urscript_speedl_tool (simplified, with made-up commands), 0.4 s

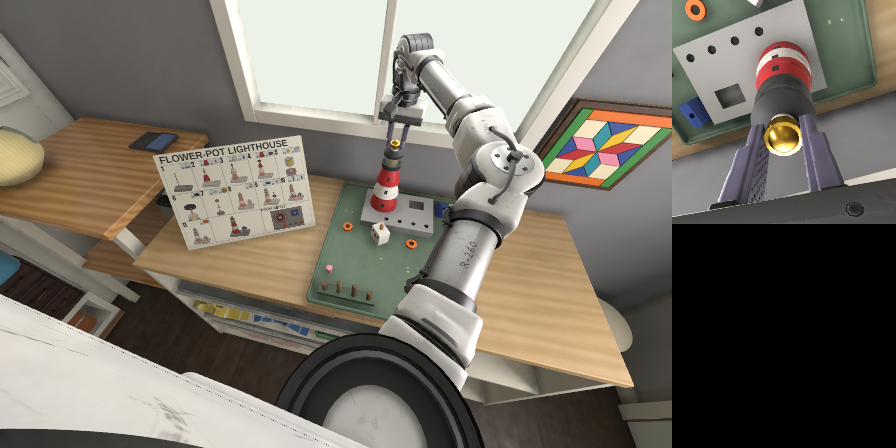R 170 416 631, 0 100 0, -94 0 34, 25. Base. Camera 696, 0 78 63, 100 0 0

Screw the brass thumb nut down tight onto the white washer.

speedl(in_tool([0.000, 0.000, 0.001, 0.00, 0.01, 1.90]), a=5)
rq_move(254)
set_base([0.000, 0.000, 0.000])
